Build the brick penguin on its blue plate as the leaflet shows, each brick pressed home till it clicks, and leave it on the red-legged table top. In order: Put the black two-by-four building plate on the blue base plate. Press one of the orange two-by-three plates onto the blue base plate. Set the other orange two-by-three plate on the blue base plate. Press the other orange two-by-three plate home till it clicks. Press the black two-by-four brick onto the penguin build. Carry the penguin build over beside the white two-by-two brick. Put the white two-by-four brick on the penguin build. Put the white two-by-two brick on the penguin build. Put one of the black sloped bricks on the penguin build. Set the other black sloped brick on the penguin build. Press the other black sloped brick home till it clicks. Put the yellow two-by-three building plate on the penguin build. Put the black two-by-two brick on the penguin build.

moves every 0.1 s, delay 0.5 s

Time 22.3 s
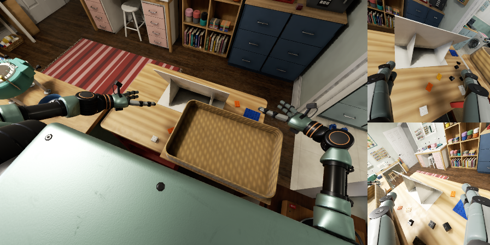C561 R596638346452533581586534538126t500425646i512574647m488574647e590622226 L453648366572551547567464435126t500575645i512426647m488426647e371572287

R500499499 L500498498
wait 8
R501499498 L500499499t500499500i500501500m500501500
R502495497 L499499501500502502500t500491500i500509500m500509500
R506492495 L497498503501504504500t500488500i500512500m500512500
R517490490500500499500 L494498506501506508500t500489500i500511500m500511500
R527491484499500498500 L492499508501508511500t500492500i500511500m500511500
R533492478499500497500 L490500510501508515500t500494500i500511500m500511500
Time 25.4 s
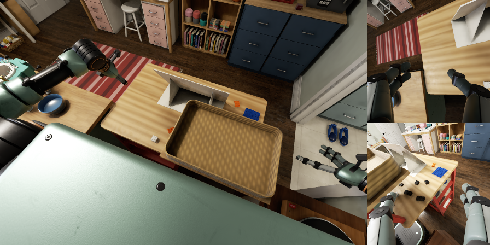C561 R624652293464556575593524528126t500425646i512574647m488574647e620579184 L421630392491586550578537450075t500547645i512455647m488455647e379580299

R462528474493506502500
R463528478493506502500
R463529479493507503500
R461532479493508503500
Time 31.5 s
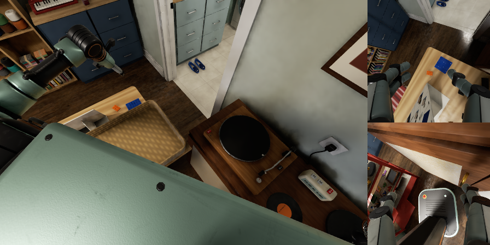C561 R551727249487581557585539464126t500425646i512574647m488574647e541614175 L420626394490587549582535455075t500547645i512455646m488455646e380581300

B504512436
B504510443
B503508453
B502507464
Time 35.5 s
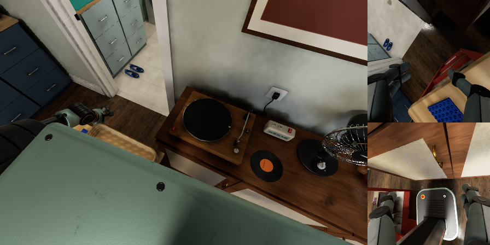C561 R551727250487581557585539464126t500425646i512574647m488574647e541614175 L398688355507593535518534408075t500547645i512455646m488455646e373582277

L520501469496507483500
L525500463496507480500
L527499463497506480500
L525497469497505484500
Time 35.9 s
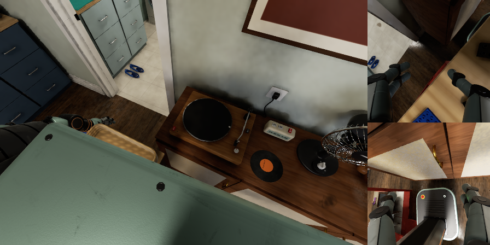C561 R551727250487581557585539464126t500425646i512574647m488574647e541614175 L404690343531591527514523404075t500547645i512455646m488455646e371577277

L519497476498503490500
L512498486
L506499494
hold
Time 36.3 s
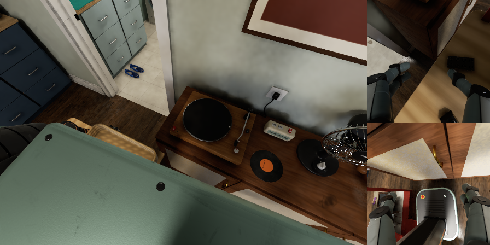C561 R551727250487581557585539464126t500425646i512574647m488574647e541614175 L414690328556581518510514402075t500547645i512455646m488455646e372580271

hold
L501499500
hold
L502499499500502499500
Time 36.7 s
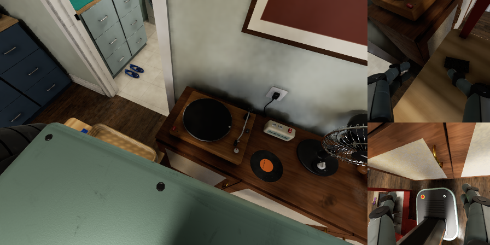C561 R551727250487581557585539464126t500425646i512574647m488574647e541614176 L419690322563576515509512401075t500547645i512455646m488455646e372581268

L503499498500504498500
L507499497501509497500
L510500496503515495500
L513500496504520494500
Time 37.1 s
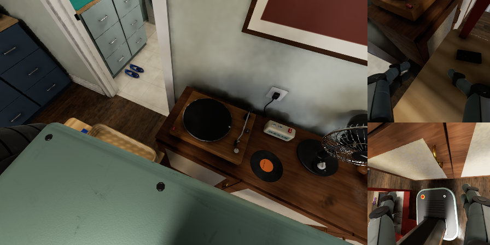C561 R551727250487581557585539464126t500425646i512574647m488574647e541614175 L419690322563576515509512401075t500547645i512455646m488455646e372581268

L514500495503522493500
L514499495503521493500
L513500495503519494500
L511500496502516496500
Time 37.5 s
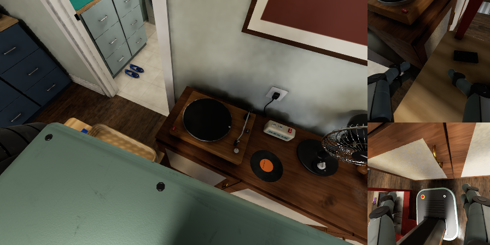C561 R551727250487581557585539464126t500425646i512574647m488574647e541614175 L421690320569572508497514401075t500547645i512455646m488455646e374585267

L507499498501510497500
hold
hold
hold
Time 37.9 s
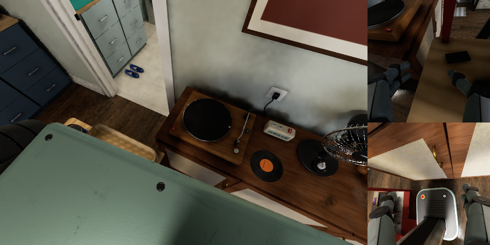C561 R551727250487581557585539464126t500425646i512574647m488574647e541614175 L427690318575565489469520407075t500547645i512455646m488455646e380595268

hold
hold
L501500500
hold
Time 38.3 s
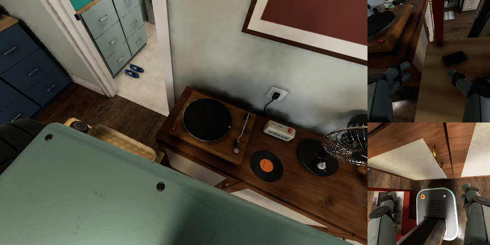C561 R551727250487581557585539464126t500425646i512574647m488574647e541614175 L428690317576563483462522410075t500547645i512455646m488455646e382598269

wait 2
R501501500
R501504500e500504500 L501498500e496499501
R501508500e500509499 Le492498501
R500512500e500513499 Le489497503
R500515499e500516499 Le487496504
R500517499e500518499 Le486495506
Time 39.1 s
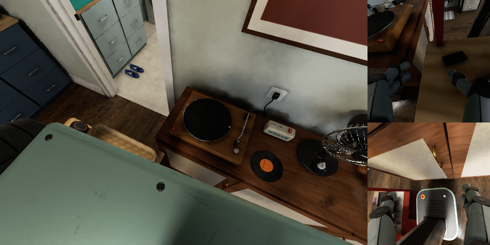C561 R551728250487581557585539464126t500425646i512574647m488574647e541615176 L428690317576563483462522410075t500547645i512455646m488455646e382598269

R501519500e500519500 Le486493509
R501519500e500519500 Le486491511
R501519500e500519500 Le488490514
R501516500e500516499 Le490489515
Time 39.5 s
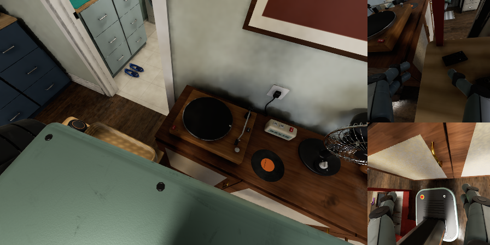C561 R551727250487581557585539464126t500425646i512574647m488574647e541614175 L428685317575563483462522410075t500547645i512455646m488455646e378592270

R501513500e500513500 Le493490514
R501509499e500509500 L501500499e496493511
R501505499 Le498497506
hold
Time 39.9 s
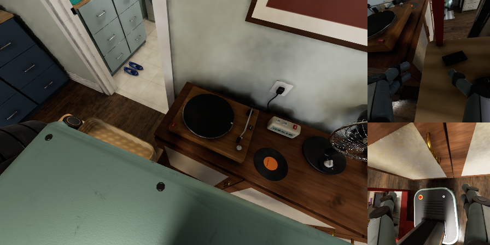C561 R551728250487581557585539464126t500425646i512574647m488574647e541614175 L428676317575564483462522410075t500547645i512455646m488455646e372581275

hold
hold
hold
L502501498
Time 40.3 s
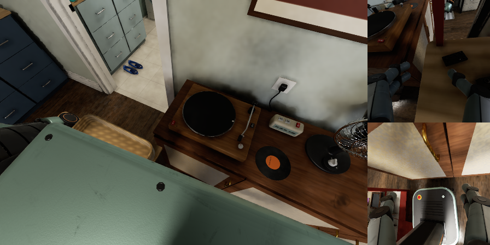C561 R551727249487581557585539464126t500425646i512574647m488574647e541614175 L428672317575563483462522410075t500547645i512455646m488455646e370573279

L505502496
L512504490
L518505484501501500500
L522505481
L521505482
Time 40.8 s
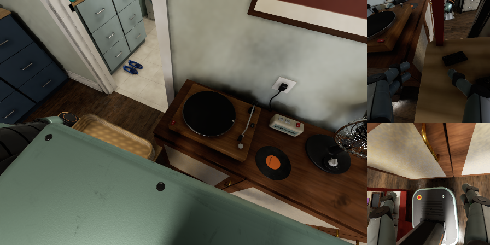C561 R551727249487581557585539464126t500425646i512574647m488574647e541614175 L428672317576563483462522410075t500547645i512455646m488455646e370573279

L516507485500500501500
L511508490
L506506496
L502503499
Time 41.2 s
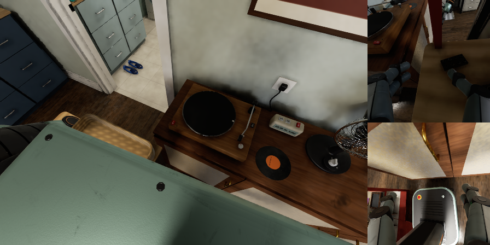C561 R551727249487581557585539464126t500425646i512574647m488574647e541614175 L434674312576563483461523411075t500547645i512455646m488455646e371577274

hold
L500501500
Lt500500501
hold
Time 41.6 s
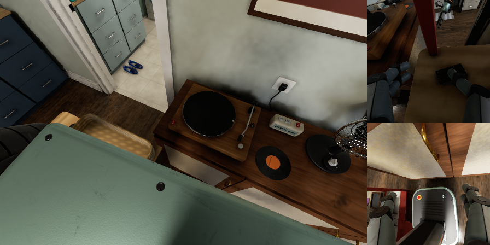C561 R551727250487581557585539464126t500425646i512574647m488574647e541614175 L439678307575564483461522411075t500547645i512455646m488455646e372582269

hold
L499501502
L497501505501501501500t500501500
L492502512502502503500
L487502518502503505500
L483502523503504506500t500501500
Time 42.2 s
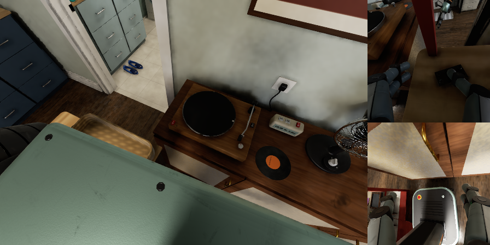C561 R551727250487581557585539464126t500425646i512574647m488574647e541614176 L439678307575564483461521410074t500546646i512455646m488455646e372582269

L482502524503504507500
L481502524503504507500
L479502523504504507500t500501500
L478502522504504507500
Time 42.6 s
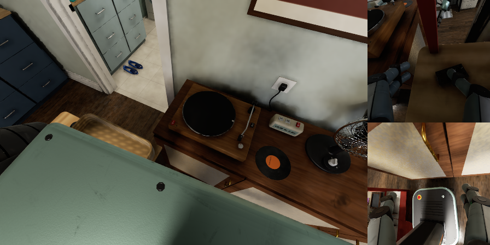C561 R551727250487581557585539464126t500425646i512574647m488574647e541614176 L436678311572567481458521411074t500546646i512455646m488455646e372582272

L478502521504504507500
L478502520504504507500
L478502520504505507500t500502500
L476502520504505507500
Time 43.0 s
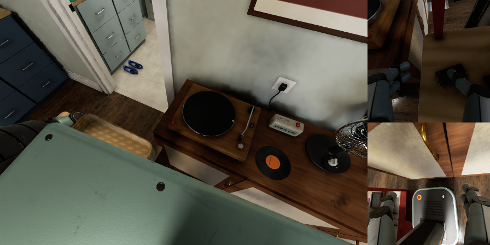C561 R551727250487581557585539464126t500425646i512574647m488574647e541614176 L429678320565573479452518414074t500546646i512455646m488455646e372581277

L476502519504504506500
L476502517504504506500
L475502516504504507500
L474502515504505507500
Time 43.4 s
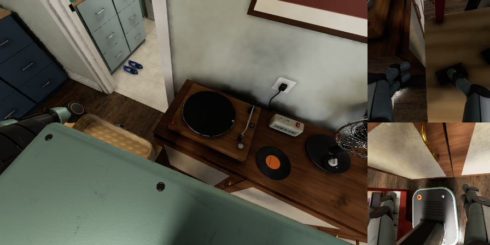C561 R551727250487581557585539464126t500425646i512574647m488574647e541614176 L420678328556580478445516418075t500546645i512455646m488455646e373581281

L474502515505505506500
L475502514504504506500
L477502512504504506500t500501501
L483502508
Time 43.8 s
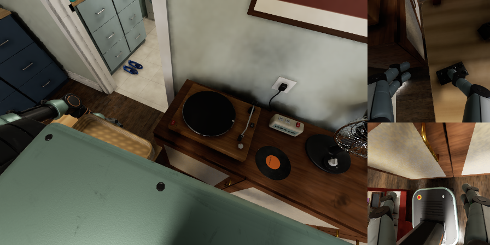C561 R551727250487581557585539464126t500425646i512574647m488574647e541614176 L410678335547586478439514422075t500547645i512455646m488455646e374582284

L490502504503502502500
L496502502t500501500
hold
hold
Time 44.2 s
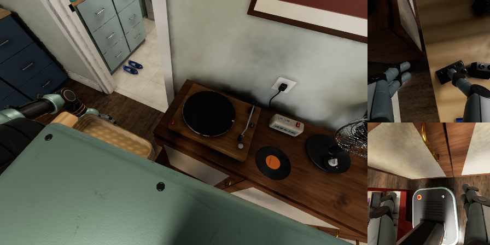C561 R551727250487581557585539464126t500425646i512574647m488574647e541614175 L400679341538590480434511426075t500547645i512455646m488455646e375583286

hold
R500499501 L499501501
R500495501e500495500 L499497501e501496499
R500487500e500487500 L499489501e501489499
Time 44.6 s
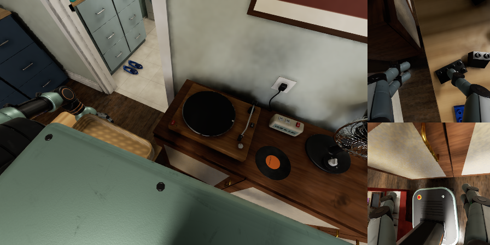C561 R551727250487581557585539464126t500425646i512574647m488574647e540614176 L397679342536591481433511427075t500546646i512455646m488455646e375583287

R500478499e499479499 L500479500e500479500
R501474499e499476498 L501473499t500499500e498472501
R501474499e499476498 L501471498500500500500e497471501
R501475500e499477499 L501473499e498474501
R500479500e500479501 L501478500e501480500
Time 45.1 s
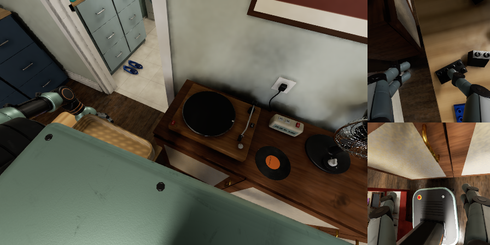C561 R551727249487581557585539464126t500425646i512574647m488574647e541614175 L397679342536591481433512427075t500547646i512455646m488455646e376583286

R500486500e501483504 L500486500e504491498
hold
hold
hold
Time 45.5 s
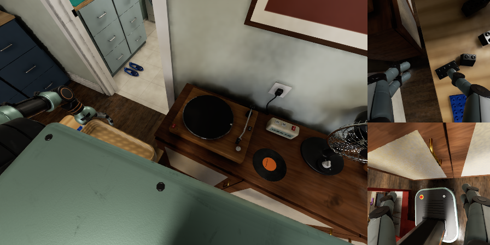C561 R551726250487581557585539464126t500425646i512574647m488574647e540614174 L397678342536591481432512427075t500547646i512455646m488455646e374580287

hold
hold
L500502498503504501500t500495495i500507492m500507492
L499506497507510503500t500490490i500512485m500512485
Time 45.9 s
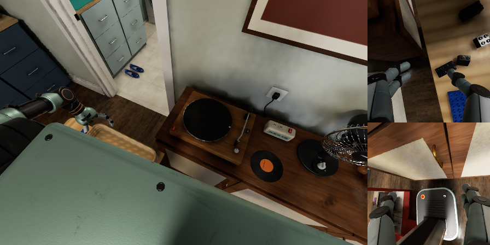C561 R551728250487581557585539464126t500425646i512574647m488574647e541615175 L397680342536591481433512427075t500547646i512455646m488455646e376583286

L497512494513522506500t500488485i500512486m500512486
L496516491517534509500t500489488i500503493m500503493
L495516488518542510500i500503497m500503497
L495514486516544510500t500498502i500501500m500501500
L494513484513543511500t500501507i500505498m500505498
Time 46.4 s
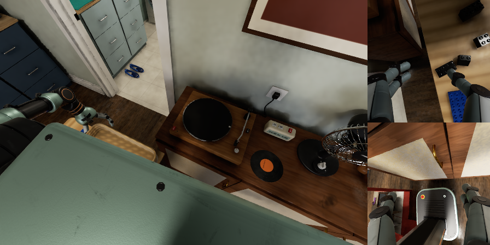C561 R551727250487581557585539464126t500425646i512574647m488574647e541614175 L397680342535592482430513430066t500543643i512460642m488460642e375582286

L493512483510539511500t500505503i500502499m500502499
L495507486506525507500t500501498i500502499m500502499
L497504491502511504500t500494494i500505498m500505498
L499501497500503502500t500499497i500501500m500501500
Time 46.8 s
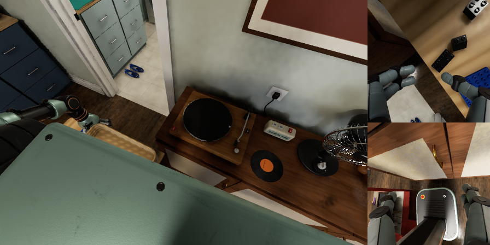C561 R551727250487581557585539464126t500425646i512574647m488574647e541614175 L394687338517598492404515476044t500530629i512469631m488469631e373579282

Lt500496497i500503499m500503499
Lt500501499i500497501m500497501
hold
L501499499
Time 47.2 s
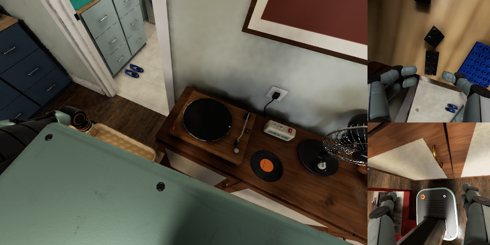C561 R551727250487581557585539464126t500425646i512574647m488574647e541614175 L391691333503600500403503523044t500532632i512472630m488472630e371577279

L501501499
L500505500
L499512501501498500500
L499517501501497500500
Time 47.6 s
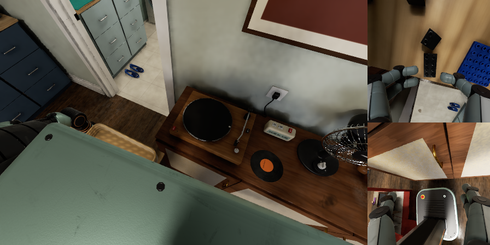C561 R551727250487581557585539464126t500425646i512574647m488574647e541614175 L391692332502600500403502524039t500529629i512473630m488473630e372578279

L499517500
L500513500
L501508500
L501504500
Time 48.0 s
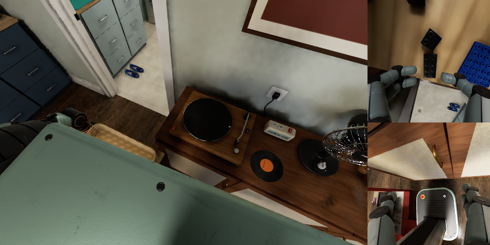C561 R551727250487581557585539464126t500425646i512574647m488574647e541614175 L390694332502600500403502524042t500530629i512471630m488471630e373582277

hold
hold
hold
Lt500490500i500508500m500508500
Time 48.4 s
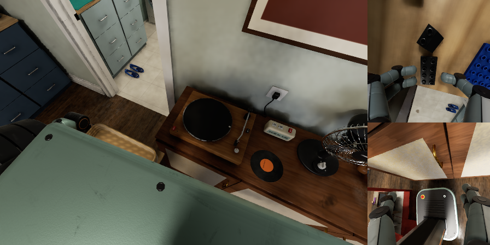C561 R551727250487581557585539464126t500425646i512574647m488574647e541614175 L390700333502600500402502522042t500530629i512471630m488471630e377591273

Lt500487500i500512500m500512500
Lt500488500i500512500m500512500
Li500512500m500512500
Lt500495500i500505500m500505500
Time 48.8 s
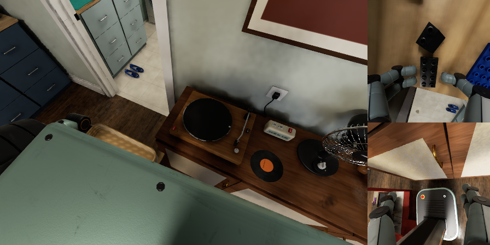C561 R551727250487581557585539464126t500425646i512574647m488574647e541614175 L390701333502600500402502522042t500530629i512471630m488471630e378592273

Lt500505499i500501499m500501499
Lt500502497i500502497m500502497
Lt500499496i500503497m500503497
Lt500494498i500507498m500507498
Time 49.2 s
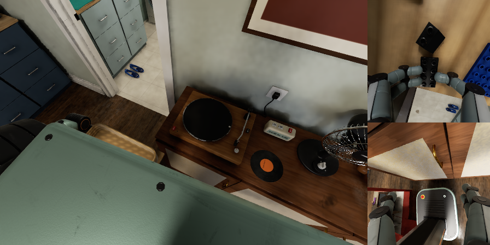C561 R551727250487581557585539464126t500425646i512574647m488574647e541614175 L390701333502600500402502522019t500519630i512482631m488482631e377591273

hold
hold
hold
L501495500t500493497
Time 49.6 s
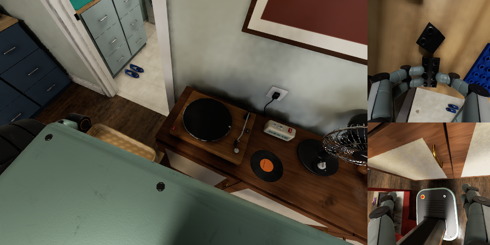C561 R551727250487581557585539464126t500425646i512574647m488574647e541614175 L390701333502600500402502522019t500521628i512485629m488485629e378592273

L498488501501501501500
L483481506506506507500
L467477509510512512500
L456483507506517509500
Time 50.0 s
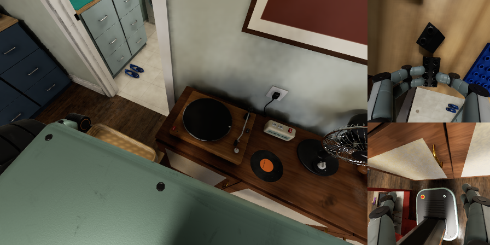C561 R551727250487581557585539464126t500425646i512574647m488574647e541614175 L390701333502600500402502522019t500521629i512486630m488486631e377591273

L451494503499518503500
L456502500493514497500
L470507498491509493500
L485508497493505492500
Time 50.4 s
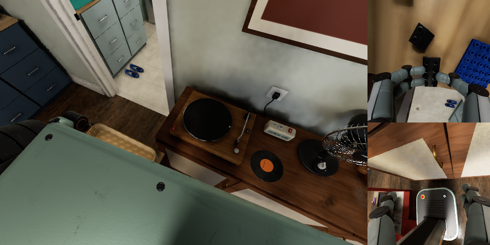C561 R551727250487581557585539464126t500425646i512574647m488574647e541614175 L383694335493599508405491530018t500521630i512486630m488486631e372579277

L494506498496503495500
L499502499
L501500499
hold
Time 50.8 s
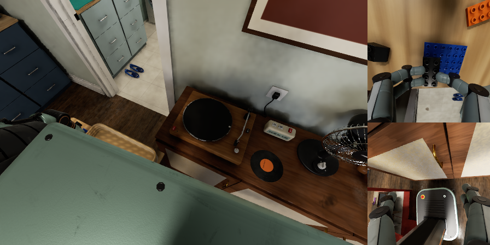C561 R551727250487581557585539464126t500425646i512574647m488574647e541614175 L365694336497600503413496548018t500521630i512486630m488486631e372578280

hold
L500500500501499501500
L500501501502499502500
L500501501502499502500
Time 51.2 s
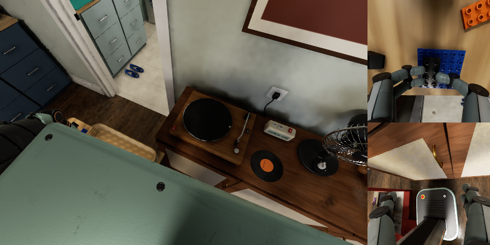C561 R551727250487581557585539464126t500425646i512574647m488574647e541614175 L364696335501600499414502551018t500521630i512486630m488486631e374583279

L500501501501499502500
hold
L500501501
L501502501
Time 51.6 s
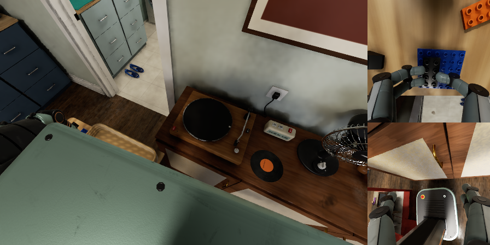C561 R551727250487581557585539464126t500425646i512574647m488574647e541614175 L364697335500600501413500550018t500521630i512486630m488486631e374583279

L502502501
L501501501
L500501501
L501501501
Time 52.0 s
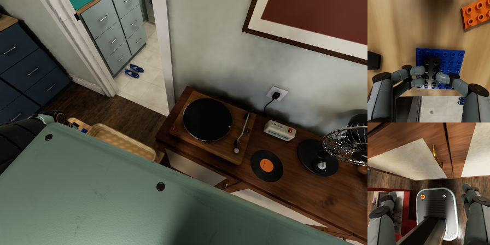C561 R551727250487581557585539464126t500425646i512574647m488574647e541614175 L363698336498600501413498549018t500521630i512486630m488486631e374584279

L502502501
L501505501
L501509500
L500513500
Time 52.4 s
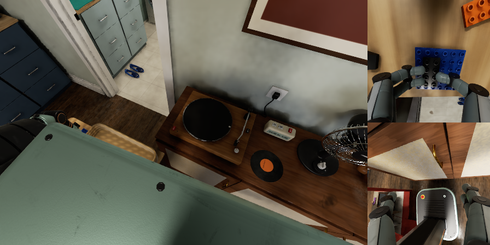C561 R551727250487581557585539464126t500425646i512574647m488574647e541614175 L363698337498600502413498549018t500521630i512486630m488486631e375586279

R500500501 L500516499
L500515500
L500514500
L500514500
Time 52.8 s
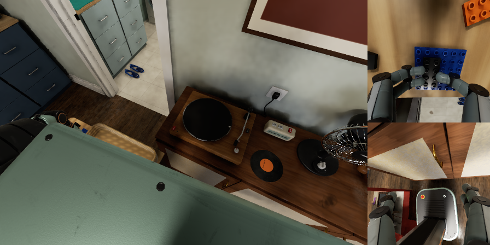C561 R551727250487581557585539464126t500425646i512574647m488574647e540614176 L363699338498600502413498549019t500521629i512486630m488486630e376588279

hold
hold
L500506500500500500500t500496499i500503500m500503500
L500499500t500499500i500501500m500501500
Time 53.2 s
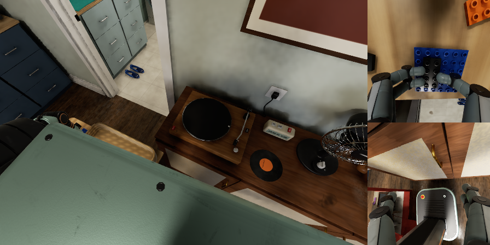C561 R550728251487581557585539465126t500425646i512574647m488574647e539615177 L362700338498600502413497549019t500522628i512486628m488486628e376590280

L500498500t500501500i500498500m500498500
Lt500503500i500497500m500497500
Lt500505500i500495500m500495500
Lm500496500
Lt500501500i500495500m500495500
Lt500498501i500496501m500496501
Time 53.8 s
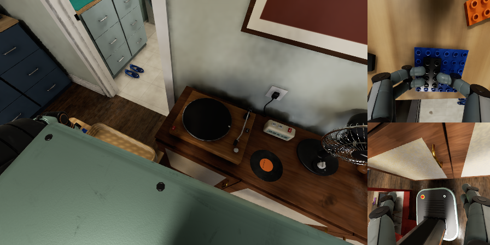C561 R551727250487581557585539464126t500425646i512574647m488574647e541614175 L363700337497600502413497549019t500523628i512486628m488486629e376588278

L501499500t500500502i500494502m500494502
L501495500t500504502i500492502m500492502
L499489500501499501500t500505502
L492479503503493503500t500503500
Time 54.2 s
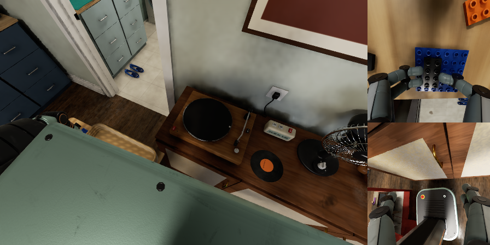C561 R551727250487581557585539464126t500425646i512574647m488574647e541614175 L363700337498600502413497549028t500527628i512482628m488482628e376588278

L485473507506486505500m500498500
L480476510509479507500i500499500
L477484510512473508500
L475490509513468506500
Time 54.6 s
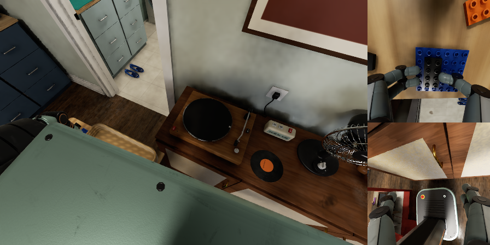C561 R551727250487581557585539464126t500425646i512574647m488574647e541614175 L364699337498600502413497549037t500528630i512474630m488474630e375585278

L475493507514465504500
L474495503513462501500
L473496500512459498500
L475499495512457495500
